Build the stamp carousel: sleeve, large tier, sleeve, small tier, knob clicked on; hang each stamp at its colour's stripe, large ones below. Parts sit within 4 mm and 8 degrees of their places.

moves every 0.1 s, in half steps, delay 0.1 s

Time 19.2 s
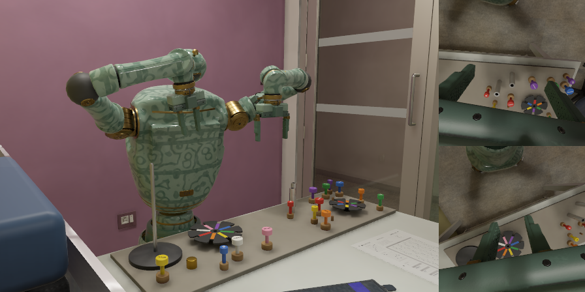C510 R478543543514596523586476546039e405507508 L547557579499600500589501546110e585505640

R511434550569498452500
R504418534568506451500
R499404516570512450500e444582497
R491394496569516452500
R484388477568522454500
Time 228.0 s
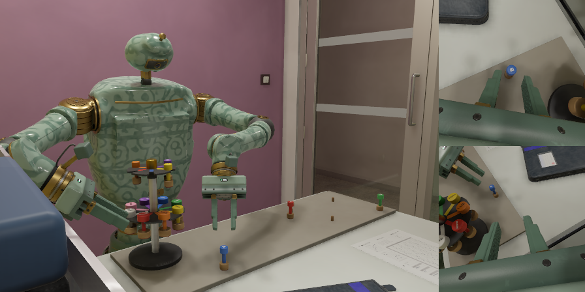C510 R455569419577559524528501404036e372546465 L501591455497578438400498503033e535544554

L499512492
L500526479
L497534473
L497534473500500500500
L497528479
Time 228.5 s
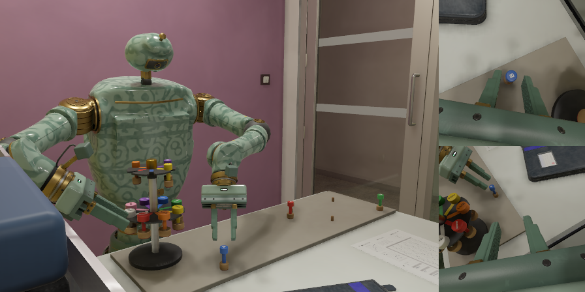C510 R455569418577559524528502404036e372546465 L501597451497579438400498503033e531547552

L499520486
L501508493500500500500
hold
hold
L499498501500500500483
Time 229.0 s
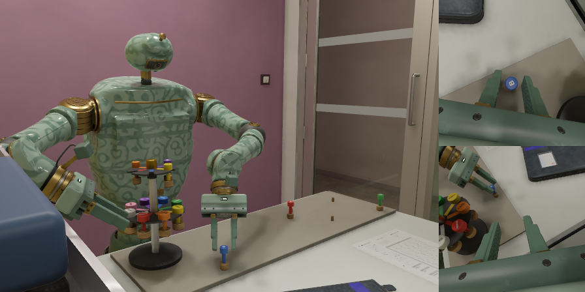C510 R455569419577559524528501404036e372546465 L501600448497579438400498503033e527549549

hold
hold
hold
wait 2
L497474500
L492446501500502500500
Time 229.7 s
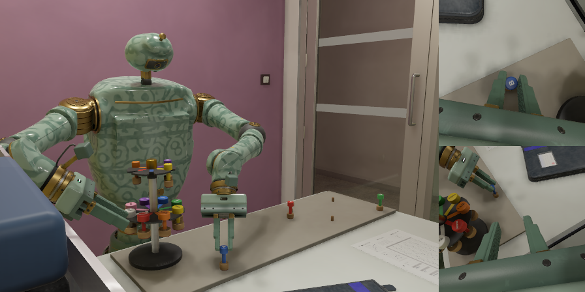C510 R455569418577559524528502404036e372546465 L501600448497579439400498503019e527549549

L484418500
L477402499500504500500
L472394499500506500500
L469392499500506500500
L460396497500506500500
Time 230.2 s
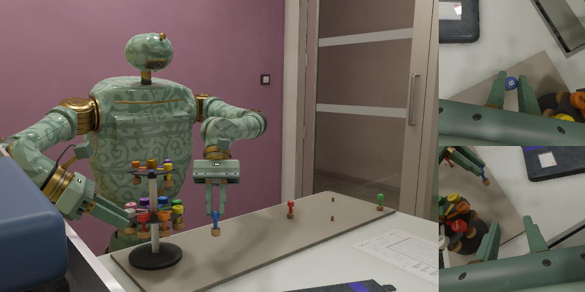C510 R455569418577559524528502404036e372546465 L495576447495579439400498506019e528538548

L443406495500508500500e470440479
L426420493500508500500
L412438491500506500500
L402456490500506500500
L400470489500506500500
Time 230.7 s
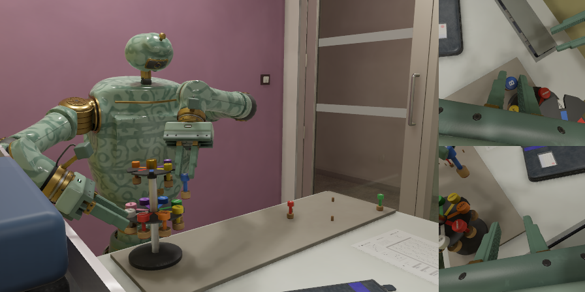C510 R455569419577559524528502404036e372546465 L476554445491579439401498513019e519524542

L419480492
L443488495
L472492499499502501500
hold
hold
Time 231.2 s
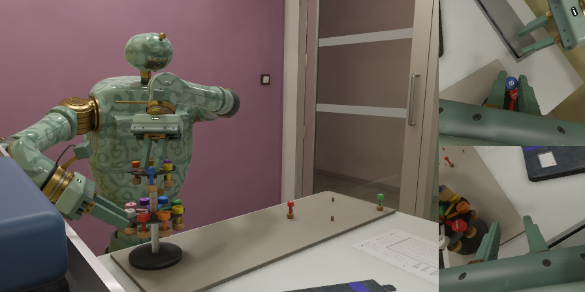C510 R455569418577559524528502404036e372546465 L460551444489579440401498516019e505520537

hold
L497500516499500499500
L495502530
L496504531499500499500
L495504527
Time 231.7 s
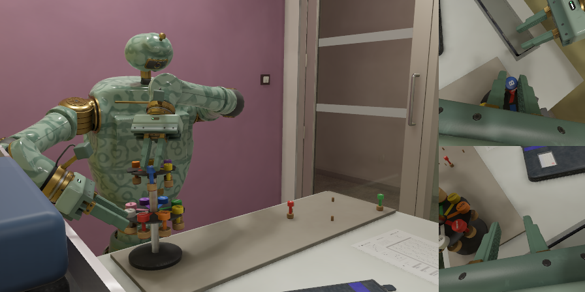C510 R455569419577559524528501404036e372546465 L460551448489578439401498516019e509520538

L494504524500500500500
L499504523
L500504516
hold
hold
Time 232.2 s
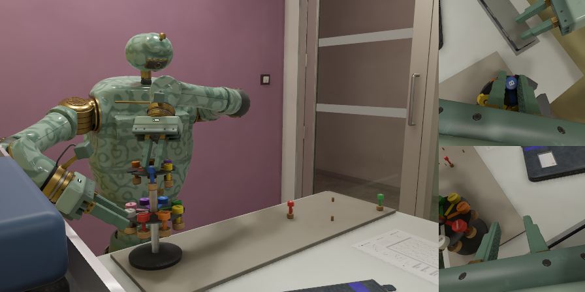C510 R455569419577559524528501404036e372546465 L459552453489578439401498516019e513520540

L500500500500500500510
hold
hold
L499498501
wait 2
L502480515e510480506
L509460532500500500504
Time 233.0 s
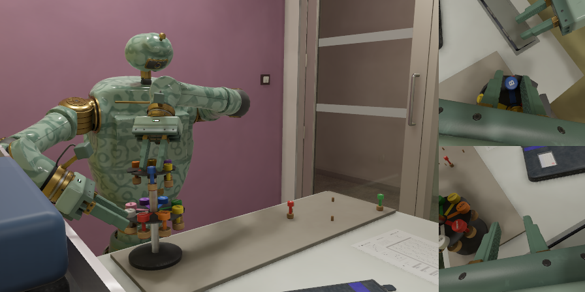C510 R455569419577559524528501404036e372546465 L459553453489578439401498516029e513520540

L525450544499494499500
L545452545497488497500
L569480548497484497500
L588510551496484499500
L598528552497482500500
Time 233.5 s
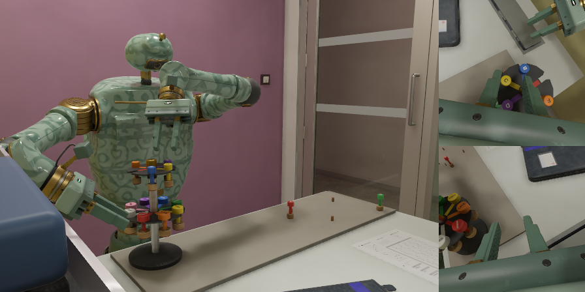C510 R454569419577559524528501404036e372547465 L469543463495577437400500508033e524512547

L600532554499482499500
L597530554497484497500
L597530554497484497500
L598532555497482497500
L597532554496482499500
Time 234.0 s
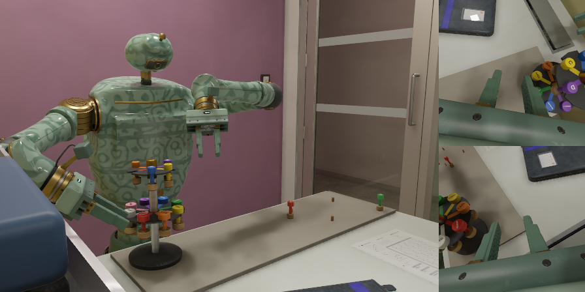C510 R455569419577559524528502404036e372547465 L495551477506575434400501493033e544517564

L597532554496482499500
L597532554497482497500
L597530554497484497500
L597530554497484497500
L597530554497482497500
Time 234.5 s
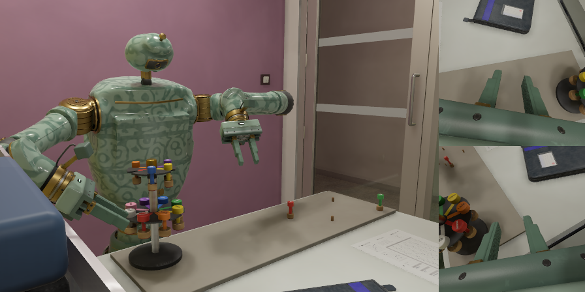C510 R455569419577559524528502404036e372547465 L522559492518571432403502477033e557524586

L594530554496482499500
L595528552496482499500
L595528552497484497500
L595528555497484497500
L595530555496482499500
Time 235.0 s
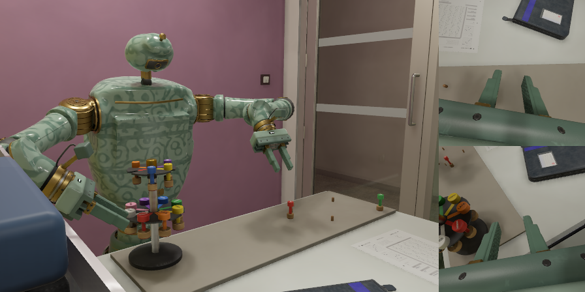C510 R455569419577559524528501404036e372547465 L548567506530569433408502461033e561531609

L595528555496482499500
L595528552497484497500
L594528554497484497500e491500556
L595530555496482499500e490498547
L595528555494482498500
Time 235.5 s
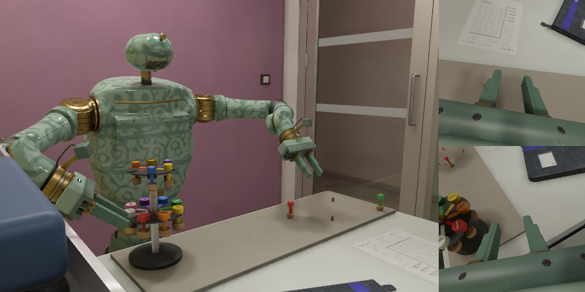C510 R455569419577559524528501404036e372547465 L575576520541566437415502447033e560534627

L595528555494484498500
L595528555496484499500
L595528555496482499500
L595528555497482497500
L594528554497482497500
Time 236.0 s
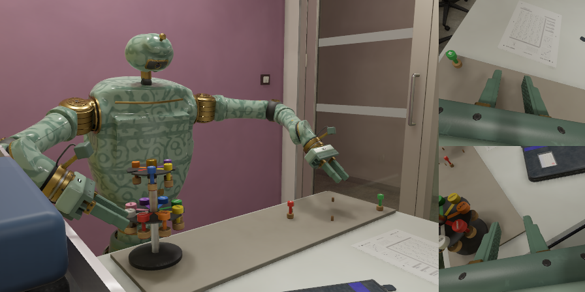C510 R455569419577559524528501404036e372547465 L601584535552562441425500434033e557535637

L593528555496484499500
L587526553496484499500
L568520541497486497500
L547514528497490497500
L523506513
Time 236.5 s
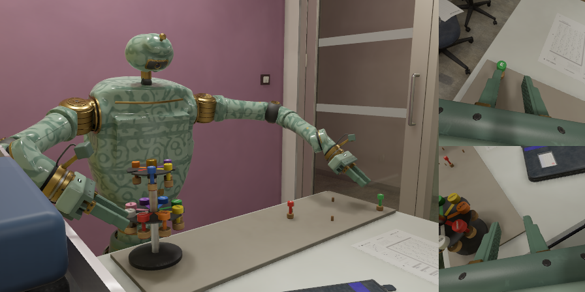C510 R455569419577559524528501404036e372547465 L625591548561560447435499424033e557537637

L507500504
hold
hold
hold
hold
L508510491
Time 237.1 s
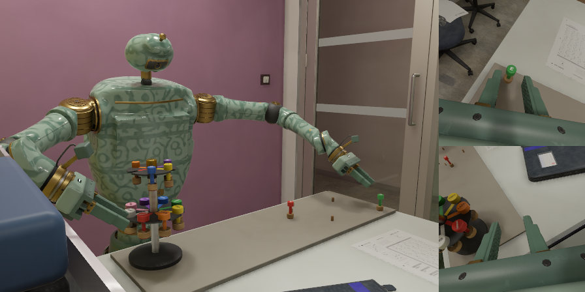C510 R455569419577559524528501404036e372547465 L629592550562559448437498423033e557537637

L522520482
L527526479
L527526479
L522522482e508506461
L515514486
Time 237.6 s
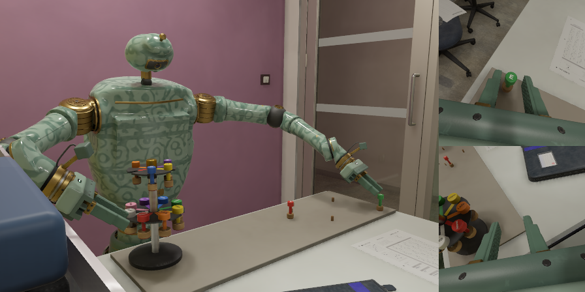C510 R455569419577559524528501404036e372547465 L635599545562559448437498423033e559540629

L508504494
hold
hold
L499500501500500500483
L499500501
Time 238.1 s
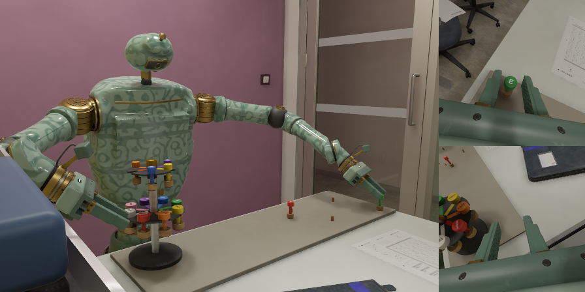C510 R455569419577559524528501404036e372547465 L636600543562559448437498423033e560541625

hold
hold
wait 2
L486480495500502500500
L467464489500506500500
L436462478500510500500
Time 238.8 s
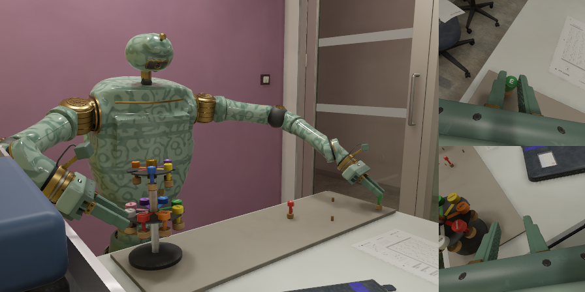C510 R455569419577559524528502404036e372547465 L634597543562559447436498423019e559540626

L410468468500516500500
L399472464500518500500
L394472462500518500500
L392472463500518500500
L393472464500518500500
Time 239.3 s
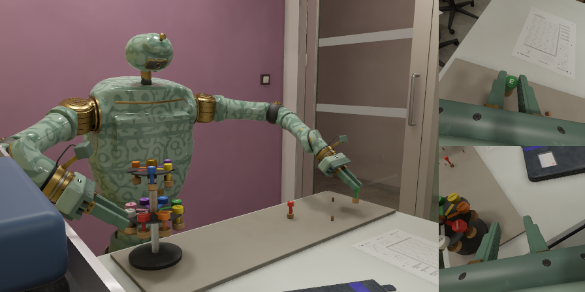C510 R455569419577559524528502404036e372547465 L609589534553559439425499433019e558537634

L393472464499518501500
L394472462499518501500
L394472462500518500500
L393474464500518500500
L393474464499518501500
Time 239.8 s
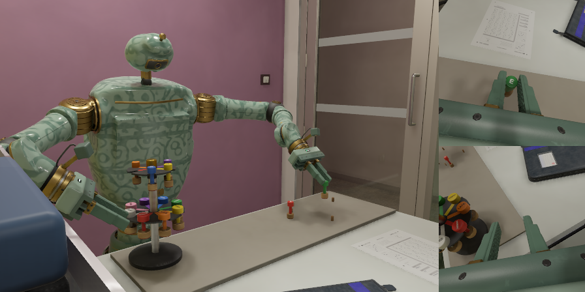C510 R455569419577559524528502404036e372547465 L580582525543559431416499446019e558536634

L393472464500518500500e509494468
L393472464501518501500
L393472464501518501500
L393474464500518500500
L395472465499518501500
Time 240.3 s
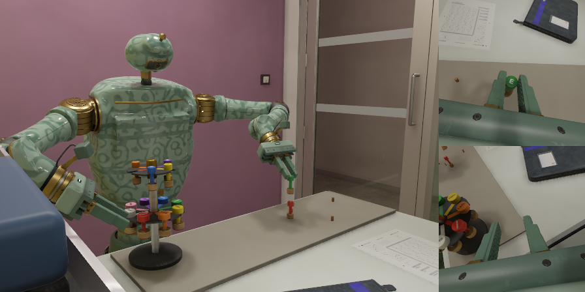C510 R455569419577559524528501404036e372547465 L550574515531559426408499461019e560536625

L395472465499518501500
L395472465500518500500
L395472465500518500500
L393472467500518500500
L393472467500518500500
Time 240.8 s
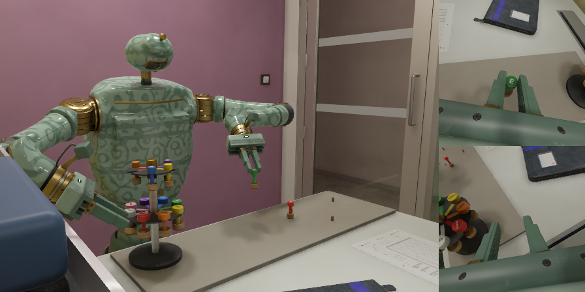C510 R455569419577559524528501404036e372547465 L521567505518559421403499477019e561536605

L393472467500518500500e479478406
L393472467499518501500
L393470467499518501500
L395472465500518500500
L395472465500518500500
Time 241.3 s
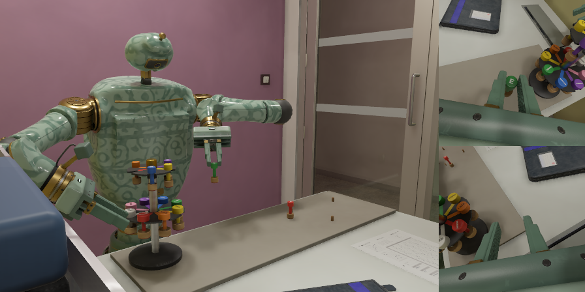C510 R455569419577559524528501404036e372546465 L492560496504559419400499494019e554531579

L395472468499518501500
L393472470499518501500
L396472469500518500500
L402472469500516500500
L422476476499514501500
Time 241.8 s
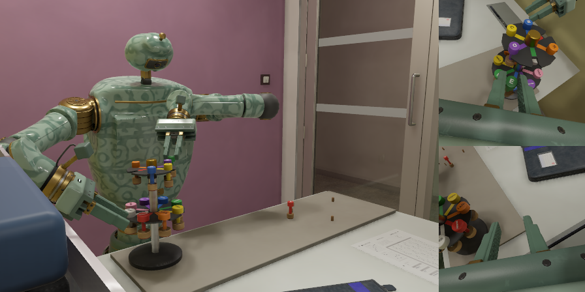C510 R455569418577559524528501404036e372546465 L464552487491559420401499510019e539524557

L445484486499510501500
L473492495
L491496498500502500500
hold
hold
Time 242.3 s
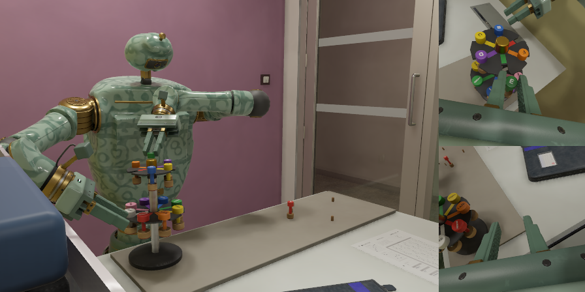C510 R455569419577559524528501404036e372546465 L453550484486559421401498516019e530522549

hold
hold
L503500487
L507502474
L507504471
L504504474
